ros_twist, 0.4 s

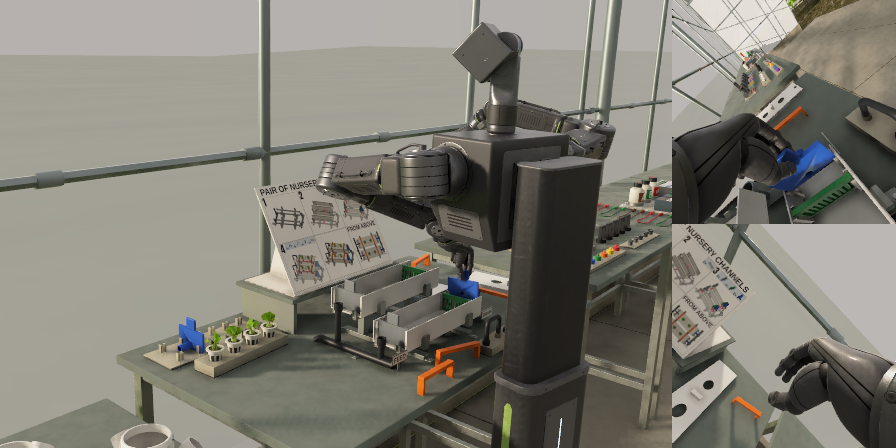R 523 -380 1222, 13 5 -99, 93 34 14, 20, tips 12 23 105, 20 56 105, 5 56 105, -8 34 55, -18 33 49. L 271 -168 958, -2 -7 -100, -19 98 -7, 1, tips 12 -31 104, 20 -45 105, 4 -45 105, -9 -36 47, -18 -35 43. Base. Camera -931 1240 1545, 76 -61 -24, -62 -78 2

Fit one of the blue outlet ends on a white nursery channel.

right_twist: {linear: {x: 0.000, y: 0.000, z: 0.000}, angular: {x: 0.00, y: 0.00, z: 0.00}}
right_gripper: {position: 0.019}
right_thumb: {thumb_x: 0.000, thumb_y: 0.000, thumb_z: 0.000}
right_index: {index_x: 0.000, index_y: 0.000, index_z: 0.000}
right_middle: {middle_x: 0.000, middle_y: 0.000, middle_z: 0.000}
right_ring: {ring_x: 0.000, ring_y: 0.000, ring_z: 0.000}
right_little: {little_x: 0.000, little_y: 0.000, little_z: 0.000}
left_twist: {linear: {x: -0.007, y: 0.000, z: -0.072}, angular: {x: 0.01, y: -0.05, z: 0.00}}
left_gripper: {position: 0.000}
left_thumb: {thumb_x: 0.000, thumb_y: 0.000, thumb_z: 0.000}
left_index: {index_x: 0.000, index_y: 0.000, index_z: 0.000}
left_middle: {middle_x: 0.000, middle_y: 0.000, middle_z: 0.000}
left_ring: {ring_x: 0.000, ring_y: 0.000, ring_z: 0.000}
left_little: {little_x: 0.000, little_y: 0.000, little_z: 0.000}
cmd_vel: {linear: {x: 0.000, y: 0.000}, angular: {z: 0.000}}
